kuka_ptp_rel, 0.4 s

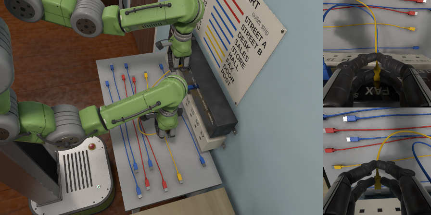R joints -5 -16 45 74 133 131 50, 450 -165 133, 0 0 -100, 5 100 0, 0, tips 18 -5 147, 18 4 146, -18 12 146, -18 -11 146. L joints -18 12 51 45 53 -139 -19, 554 40 239, 0 1 -100, 2 100 1, 0, tips 19 3 146, 18 -6 146, -18 -11 145, -18 12 146. Torso joints 801. Base. Camera 254 -530 925, 23 49 -84, 95 -29 10

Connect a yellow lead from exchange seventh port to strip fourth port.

R: PTP_REL {A1 -0.02, A2 -0.41, A3 0.20, A4 0.38, A5 -0.08, A6 0.11, A7 -0.05}
L: PTP_REL {A1 -0.32, A2 -1.65, A3 1.55, A4 0.19, A5 0.78, A6 -1.10, A7 0.96}
SET_base({forward 0.3, left 0.0, turn_left 0.00})
